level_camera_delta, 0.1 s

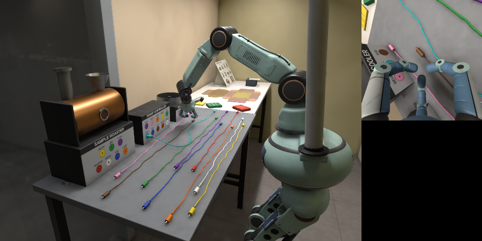R 53 476 1415, 16 81 56, -23 59 -78, 20, tips 0 -18 133, 16 9 132, -16 9 132. Base. Camera 534, 0 34 94, 100 1 0

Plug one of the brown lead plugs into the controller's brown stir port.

R502505505t500500500i501501500m500500500 B500500500
